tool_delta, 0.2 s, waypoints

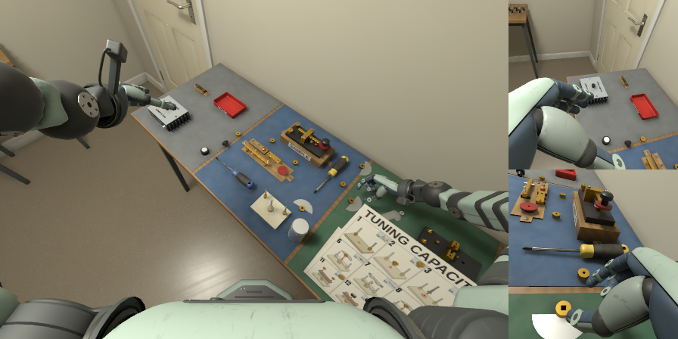R 365 689 333, -51 85 -12, -23 0 97, 20, tips 13 17 104, 13 62 105, 5 36 62, -8 34 55. L -198 314 362, 58 63 51, 76 -19 -62, 81, tips 13 10 103, 18 -89 104, 3 -89 105, -11 -90 102. Base. Head 0 58. Camera 747, 0 85 53, 100 0 0

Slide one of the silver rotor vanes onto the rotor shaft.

R499500524501500501501t500500500i500500500m500500500r500500500 L500500500500500500500 B500500500 E499499
